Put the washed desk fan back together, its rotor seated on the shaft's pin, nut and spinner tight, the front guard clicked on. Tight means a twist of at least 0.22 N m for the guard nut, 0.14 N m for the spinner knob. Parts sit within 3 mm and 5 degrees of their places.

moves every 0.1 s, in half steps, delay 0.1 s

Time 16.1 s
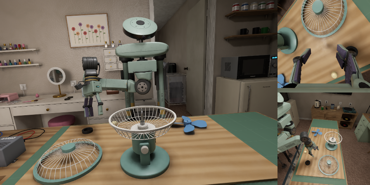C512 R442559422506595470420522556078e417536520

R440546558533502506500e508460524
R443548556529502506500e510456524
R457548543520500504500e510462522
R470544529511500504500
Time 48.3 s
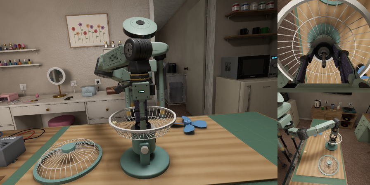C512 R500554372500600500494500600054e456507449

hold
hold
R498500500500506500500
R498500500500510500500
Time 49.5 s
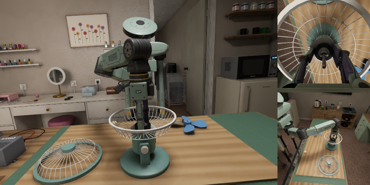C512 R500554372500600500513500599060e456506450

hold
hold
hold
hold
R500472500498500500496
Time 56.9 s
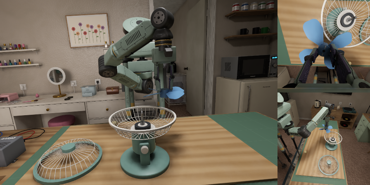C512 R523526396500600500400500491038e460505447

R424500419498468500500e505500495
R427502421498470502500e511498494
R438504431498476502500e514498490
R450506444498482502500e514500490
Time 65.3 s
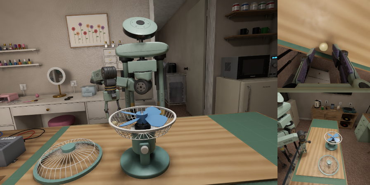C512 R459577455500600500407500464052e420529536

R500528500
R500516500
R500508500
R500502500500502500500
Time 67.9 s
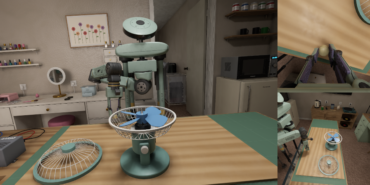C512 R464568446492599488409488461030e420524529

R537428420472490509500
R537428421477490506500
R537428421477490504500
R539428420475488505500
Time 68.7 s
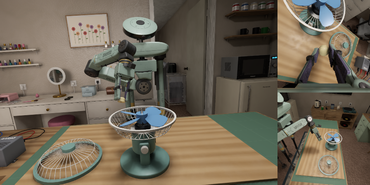C512 R480537411487585450418462458030e424509503

R540454418492490499500e523502411
R536468427517492495500e534500392
R532482437532492492500e546488397
R531492445536494493500e553478410
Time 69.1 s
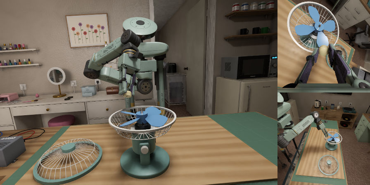C512 R489528394492586450420465452030e429509483

R528498450538494495500e561480416
R528506450537494497500
R526510450535496496500
R526512450535496496500
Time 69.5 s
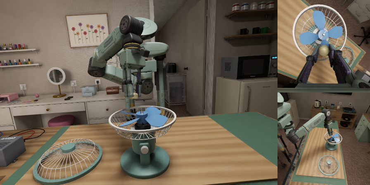C512 R495529383498597476421484441030e442506464

R523514453531496498500e574492432
R522514459524496500500e567494445
R516512470514498501500
R510514479508500500500
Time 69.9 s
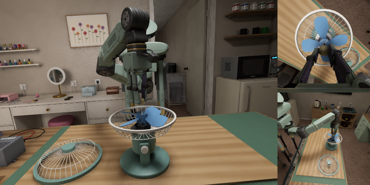C512 R500531374500600498423498436030e458504449

R504512489
R503508496
hold
R498500500500500500500
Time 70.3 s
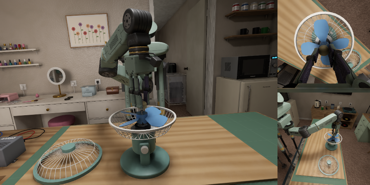C512 R501534372500600500423500436030e462506446

hold
hold
hold
R498502500
R498506500
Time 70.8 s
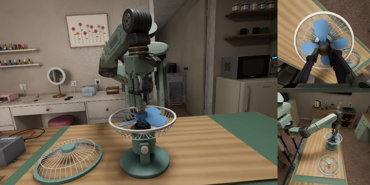C512 R501533372500600500423500436030e462506446

R498508500
R500510500
R500510500
R500512500
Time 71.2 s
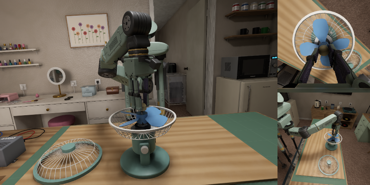C512 R500535372500600500423500436030e461506446

R500512500
R500510500
hold
R500506500
hold
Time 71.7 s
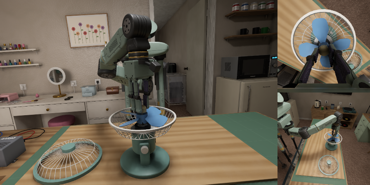C512 R500537372500600500423500436030e460507446

R500500500
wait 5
R500500500500524498500
R500500500500550500500
R500500500500576500500
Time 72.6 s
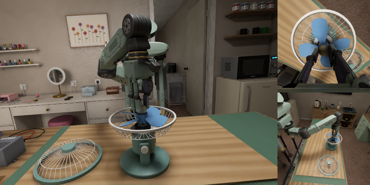C512 R500537372500600500419500442030e460507446

R500500500500596500500
R500500500500606500500
R500500500500606500500
R500500500502606500500
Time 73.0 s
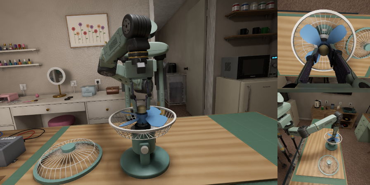C512 R500537372500600500400500494030e460504448

R500500500500606500500
R500500500500608502500
R500500500502606502500e502498500
R500500500502606500500
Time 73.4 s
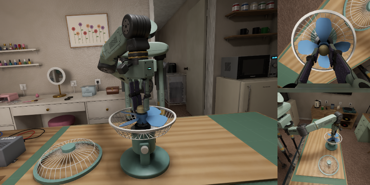C512 R500537372500600500433500574030e461500449

R500500500502608502500e504498501
R500500500502608502500e500506498
R500500500502606502500
R500500500502608500500
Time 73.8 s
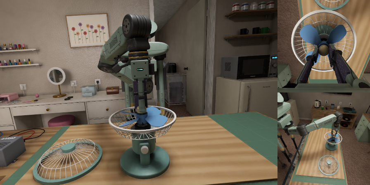C512 R500537372500600500504500600030e461501449

R500500500502600500500
R500500500502562500500
R500500502500524500500
hold
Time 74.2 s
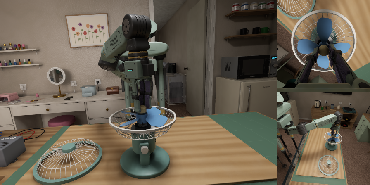C512 R500537372500600501565499576030e463498450

hold
R500500500500496500510
R500500500500492500500
R500500500500476500500
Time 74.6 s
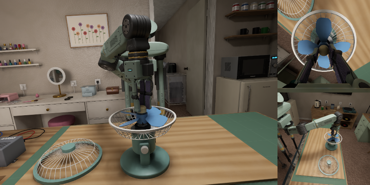C512 R500537372500600501566499575031e462497451

R500500500500454500500
R500500500500428500500
R500502500500406500500
R500502500500396498500
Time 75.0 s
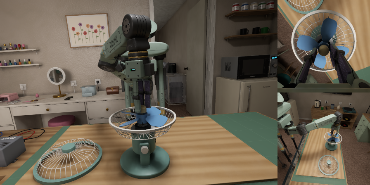C512 R500537372500600501538499592040e462499450

R500500500500394498500
R498500500500394500500
R500500500500394500500
R500500500500394500500
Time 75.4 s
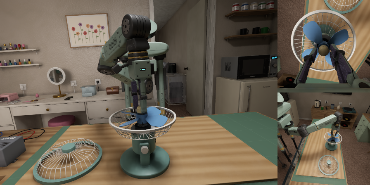C512 R500537372500600501463500593040e461503448

R500500500500396500500
R500500500500394498500
R500500500500396498500
R500500500500396500500e500520490
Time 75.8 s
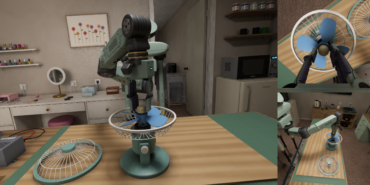C512 R500537372500600501412500548040e460507446

R502502500500394500500
R502500500500394500500
R500500500500396500500
R500500500500396498500
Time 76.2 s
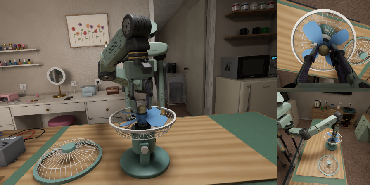C512 R500537372500600501407500463040e460510444

R500500500500396498500e499494504
R500500500500396500500
R500498500498392500500
R500500500500392498500
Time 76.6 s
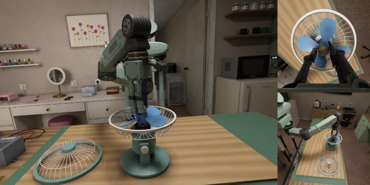C512 R500537372500600501459501409040e460510444

R498502500500396500500e499492504
R500500500500396500500
R500498500500394500500
R500500498500392498500
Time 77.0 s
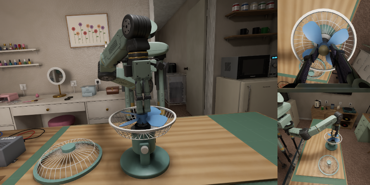C512 R500537372500600500535500406040e460510445

R500502500500394498500e500496502
R500500500500394500500e501486506
R500500500500394500500
R500500500500394500500
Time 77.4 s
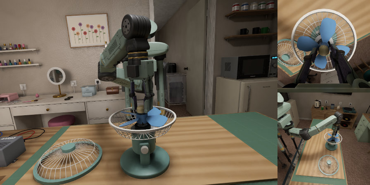C512 R500537372500600501591500459040e460510445

R500502500500402500500
R500500500500436500500
hold
R500500500500496500500
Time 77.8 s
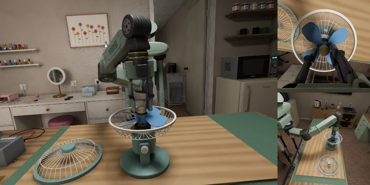C512 R500537372500600501597500523040e460512444

hold
hold
R500500500500504500484
R500500500500510500500
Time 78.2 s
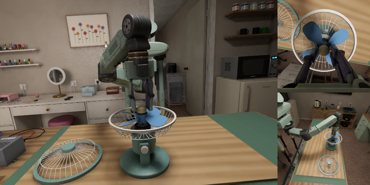C512 R500537372500600501597500525040e460512444

R500500500500526500500
R500500500500546500500
R500500500500572500500
R500500500500594500500
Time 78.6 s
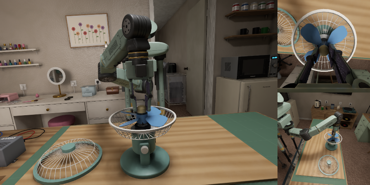C512 R500537372500600501600500506031e460512444

R500500500500602500493
R500500500500604500504
R500500500500604502500
R500500500500608502500
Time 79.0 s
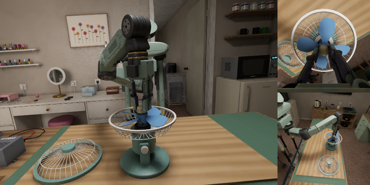C512 R500537372500600501579500439030e460509445

R500500500500606500500
R500500500500604500500
R500500500500606502500
R500500498502608502500
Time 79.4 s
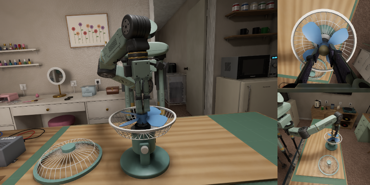C512 R500537372501600500513500401030e460506447

R500500498502604500500
R500500498500606500500
R500500500500606500500
R500500500500606500500
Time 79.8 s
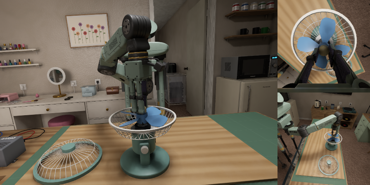C512 R500537372500600501439501420030e461503448

R500500498500606502500e502494502
R498500498500606502500
R498500498500606500500e500500500
R498500500500608502500e500502500
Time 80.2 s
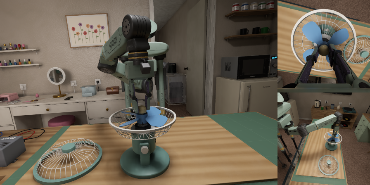C512 R500537372500600501401501485030e461501449

R498500500500606502500
R498500500500606502500e500502498
R498500500502604502500
R498500500502606502500e504498499
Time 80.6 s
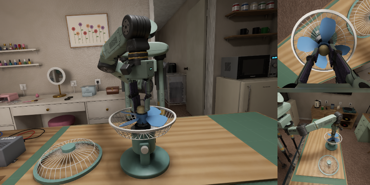C512 R500537372501600500420500560030e461501449

R498500500502608502500e501504496
R498500500502604502500
R498500500502604502500e504496503
R498500500502604502500e503504496
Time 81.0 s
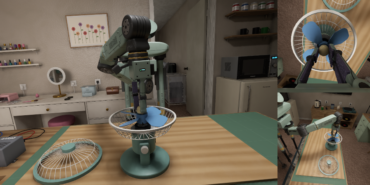C512 R500537372501600500486500599030e461500449

R498500500502606500500
R500500500502600500500
R500500500502562500500
R500500500502524500500
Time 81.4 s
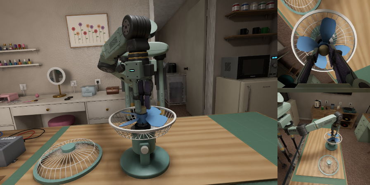C512 R500537372500600500558500582030e461499450

hold
hold
R500500500500496500510
R500500500500490500500
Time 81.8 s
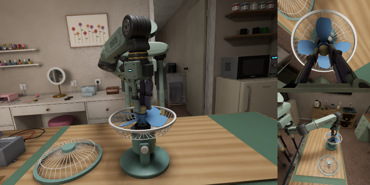C512 R500538372500600500566500575030e462499450

R500500500500474500500
R500500500500454500500
R500500500500428500500
R500500500502408498500
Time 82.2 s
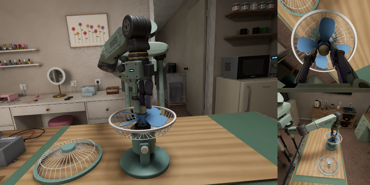C512 R500537372500600500550500586040e461500450

R500500500500396498500
R500500500500392500500
R500500500500394500500
R500500500500394500500
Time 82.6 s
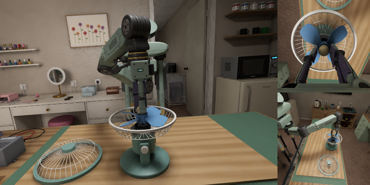C512 R500537372500600501480500598040e460503448

R500500500500394500500
R500500500500394500500
R500500500500394498500e498520491
R500500500500394498500
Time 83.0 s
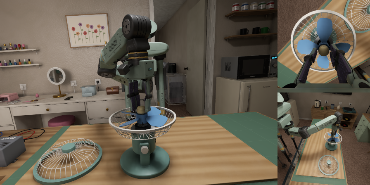C512 R500537372500600501417499555040e460507446

R500502500500392500500
R502500500500394500500
R502500500500392500500
R500500500500394498500
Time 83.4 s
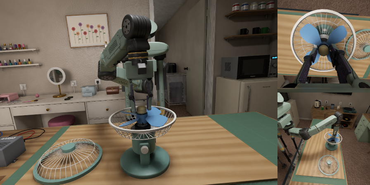C512 R500537372500600501402500481040e460510445

R500500500500394498500e499494504
R500500500500394500500
R498500502498394500500
R500500500500392498500
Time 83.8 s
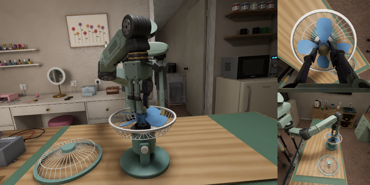C512 R500537372500600501444501417040e460510444

R498500500500392500500e500496502
R502500500500392500500
R500500500500394500500
R500500498500394498500
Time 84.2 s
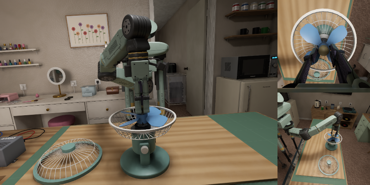C512 R500537372500600500510500401040e460511444

R500500500500396498500e499494504
R500500500500392500500e500486508
R500500500500394500500
R500500500500394500500
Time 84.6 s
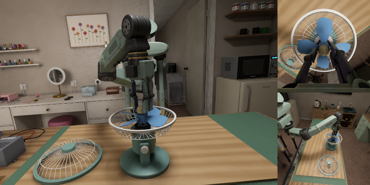C512 R500537372500600501584500445040e460510445

R500500500500396500500
R500500500500402498500
R500500500500438498500
R500502500500476500500
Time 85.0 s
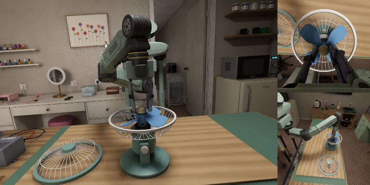C512 R500537372500600501598500517040e460513443

R500500500
hold
R500500500500500500484
R500500500500504500500
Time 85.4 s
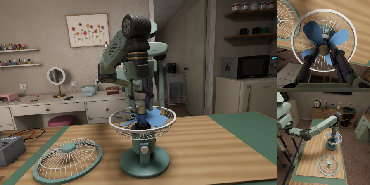C512 R500537372500600501596500528040e460513443

R500500500500510500500
R500500500500526500500
R500500500500544500500
R500500500500572500500
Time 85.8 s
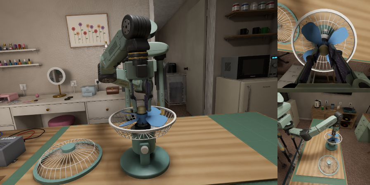C512 R500537372500600501598500519031e460513443

R500500500500594502493
R500500500500604502504
R500500500500606502500
R500500500500606502500
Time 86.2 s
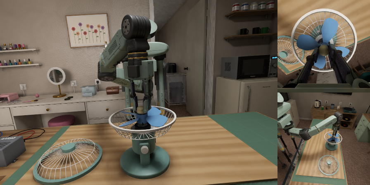C512 R500538372500600500586500449030e460511445

R500500500500604500500
R500500500502606500500
R500500500502608502500
R500500500502608502500
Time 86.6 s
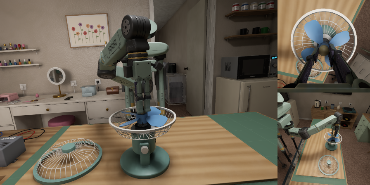C512 R500538372501600500535500406030e460508446

R500500498500606500500
R500500498500606500500
R500500498500608500500
R500500498500606500500
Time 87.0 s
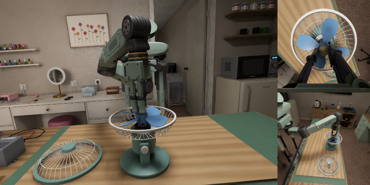C512 R500538372500600501449501414030e460505448

R500500498500606502500
R500500498500606502500
R498500498500600500500e502496500
R498500498500576500500
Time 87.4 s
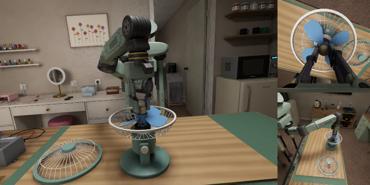C512 R500538372500600501403500475030e461501449

R498500498500550502500
R498500498500538502500
R498500498500536500500
R498500498500534502500
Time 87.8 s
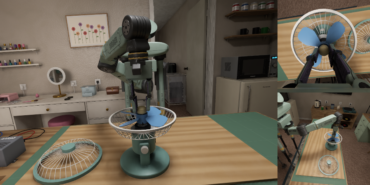C512 R500538372501600501401500514030e461500450

R498500500500538502500e496508497
R498500500500564502500e497512493
R498500500500590502500
R498500500500604502500e500502498
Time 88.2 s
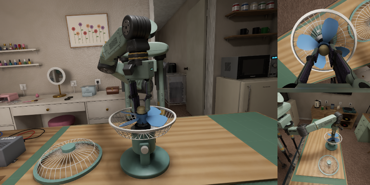C512 R500538372501600500414500551030e461501449

R498500500502604502500
R498500500502606500500e502496498
R498500500502608502500e501504496
R498500500502604502500
